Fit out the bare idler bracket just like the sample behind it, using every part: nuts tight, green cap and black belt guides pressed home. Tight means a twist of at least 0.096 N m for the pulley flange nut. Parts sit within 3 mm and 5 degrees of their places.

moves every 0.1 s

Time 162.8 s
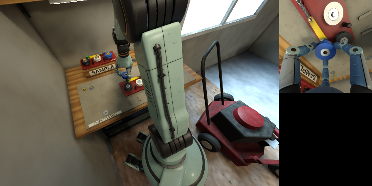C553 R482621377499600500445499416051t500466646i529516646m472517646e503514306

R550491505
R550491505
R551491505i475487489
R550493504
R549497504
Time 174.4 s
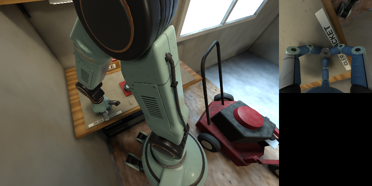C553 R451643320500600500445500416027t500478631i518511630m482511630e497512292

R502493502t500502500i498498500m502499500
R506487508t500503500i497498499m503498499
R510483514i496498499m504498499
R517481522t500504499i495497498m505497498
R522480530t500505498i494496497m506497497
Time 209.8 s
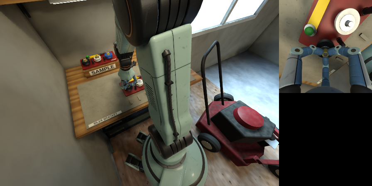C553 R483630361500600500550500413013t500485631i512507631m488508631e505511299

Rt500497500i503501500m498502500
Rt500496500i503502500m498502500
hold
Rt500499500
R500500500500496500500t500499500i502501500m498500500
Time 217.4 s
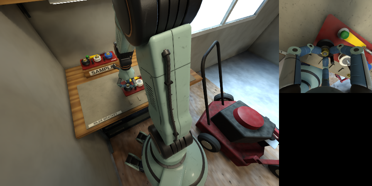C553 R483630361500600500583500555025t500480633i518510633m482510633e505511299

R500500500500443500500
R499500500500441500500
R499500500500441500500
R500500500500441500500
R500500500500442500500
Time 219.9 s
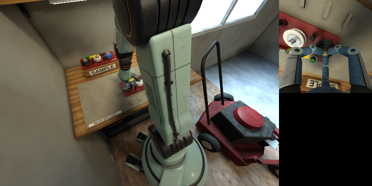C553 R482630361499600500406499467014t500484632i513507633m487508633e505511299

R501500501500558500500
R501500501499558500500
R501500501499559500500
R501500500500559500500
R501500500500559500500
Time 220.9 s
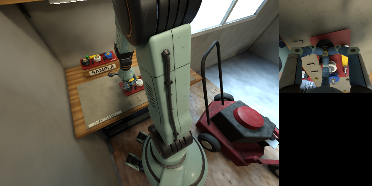C553 R483630362499600500527500596014t500484632i513507633m487508633e505511299

R501500499499557500500i489496493
R501500499499559500500
R501500499500558500500
R500500499500558500500
R500500499500558500500
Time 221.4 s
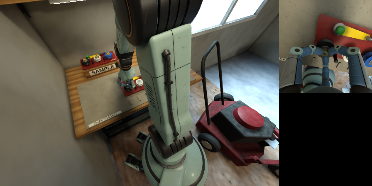C553 R483631361499600500600501510014t500484632i513507633m487508633e505511299

R500500499500558500500
R500500499500558500500
R500500500499558500500
R500500500500554500500t500504498i491498495m507496495
R500499500500534500500t500501499i497499498m503499498
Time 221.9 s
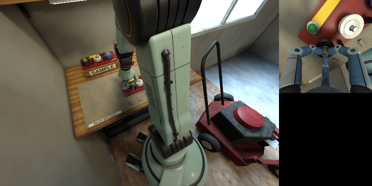C553 R483631361500600499564500424014t500484632i513507633m487507633e505511299

Rt500499500i501500500m499500500
Rt500497500i504502501m497502500
Rt500495500i505503500m496502500
Ri504502500
Rt500499500i503502500m497502500
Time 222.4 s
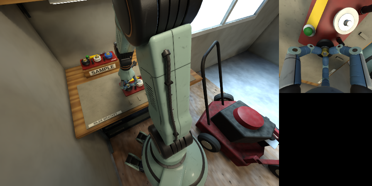C553 R483630361500600499548500412022t500480632i516510633m484509633e505511299

R500500500500496500500
R500500500500477500500
R500500500500456500500t500500501
R500500500500446500500t500499500m500500499
R500500500500445500500
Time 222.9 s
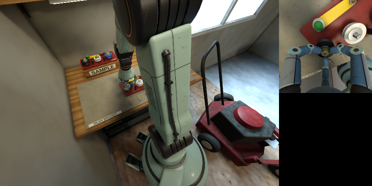C553 R483630361500600499581500441025t500480633i518511633m482511633e505511299

R500500501500444500500
R500500501500443501500
R500500500500445501500
R500500500500444500500
R500500500501444500500
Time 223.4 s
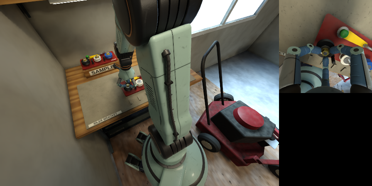C553 R483630361500600499587500550025t500479632i518511633m482511632e505511299

R500500501500444500500
R500500501500444500500
R500500500500444500500
R499500500500445500500
R499500500500444500500
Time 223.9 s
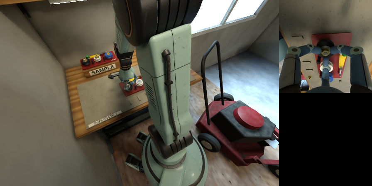C553 R483630361500600500510500599025t500479632i518511633m482511632e505511299

R499500500500445500500
R500500500500444500500
R500500500500443500500
R500500499500445500500t500505500i495497499m504497500
R500500499500444500500
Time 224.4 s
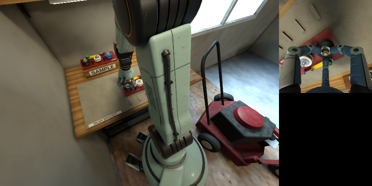C553 R482630361500600500420500560025t500479632i518511633m483511632e505511299

R500500500500447500500
R500500500500467500500t500504500i496497500m504498500
R500500500500488500500i500499500m504498500
Rt500499500m501500500
Rt500501498i497498497m503498497
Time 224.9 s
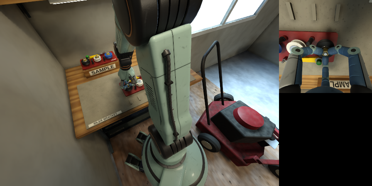C553 R482630361499600500400499503015t500485633i514508633m487508633e505511299

R500500500500504500500t500504497i492496495m506496495
R500500500500523500500t500508495i488494492m511494492
R500500500500544500500t500510493i486492489m514492489
R500500500500554500500t500510493i485491488m515492488
R500500500500556500500t500511492i484490486m517491486
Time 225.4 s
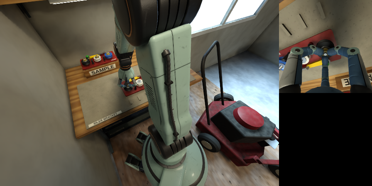C553 R482630361499600500410500544012t500486631i511508631m487506632e505511299

R500500501500556500500t500513491i483489485m519491484
R501500501500555500500i482488484m520490483
R501500501500555500500
R501500500500557500500m520491483
R501500500500556500500
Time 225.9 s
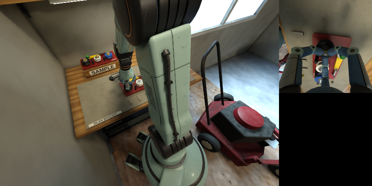C553 R483630361500600500503500600012t500486631i511508632m487506632e505511299

R501500500500554500500
R501500500500544500500
R501500500500532501500
R501500500500526501500
R501500500500525500500
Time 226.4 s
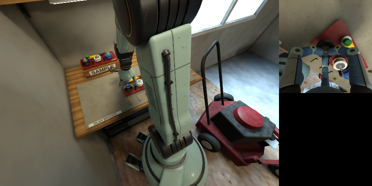C553 R483630361499600500570501571012t500486631i511507632m487506632e505511299

R501500500500526499500
R501500500500525500500
R501500500500518500500
R500500500500496500500
hold
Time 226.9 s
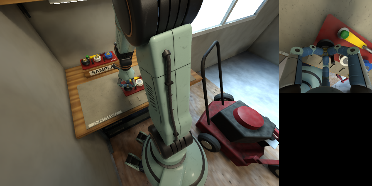C553 R483630361499600500588500548012t500485632i513506632m488507632e505511299

hold
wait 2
Rt500511492i485491487m516492487
R500499500500500499500t500504497i494497496m506497496
Rt500499500i501500500m499500500
R500498500t500497500i503502500m497502500
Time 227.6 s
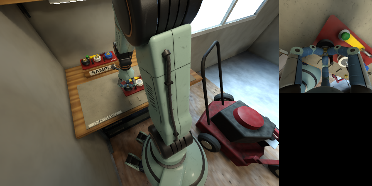C553 R483630361500600500586500552013t500485632i512507632m488507632e505511299

R500495500t500494500i505503500m495503500
R502492500t500494500i505503500m495503500
R510486500500498500500t500497500
R519483501500494500500t500496500i505503500m495503500
R530487501500481500500t500496500i504503500m496503500
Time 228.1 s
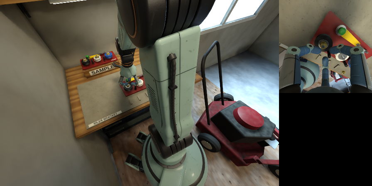C553 R487625361500600500583500555026t500479632i518510632m482510632e507510295

R536495502499468499500
R537500502499461499500
R533503501500459499500
R530504501500458500500
R527504501500459500500
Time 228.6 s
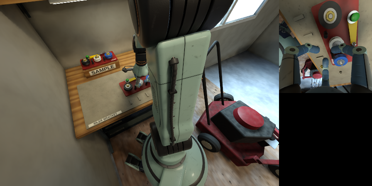C553 R505624362500600500530500595033t500475632i521512632m479512632e510509293

R526505501500457499500
R525504501500458499500
R524504501500459499500
R525504501500458499500
R525504501500459499500
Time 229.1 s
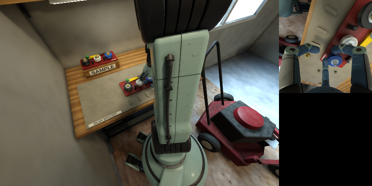C553 R519626362500600500453500588034t500475632i521512632m479512632e511509295

R525504501499459499500
R526504501499458499500
R528505501500458500500
R530507501500458500500
R531510501500459499500
